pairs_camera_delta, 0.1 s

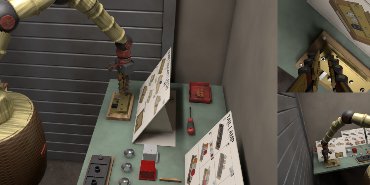R -70 -9 1720, 0 80 59, 60 47 -64, 16. Base. Camera 1078, 0 -80 -59

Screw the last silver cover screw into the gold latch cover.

position x=+1 y=+0 z=+1 rotation rx=-0.1 ry=-22.5 rz=-16.6 | base forward=+0 left=+0 turn_left=+0.0
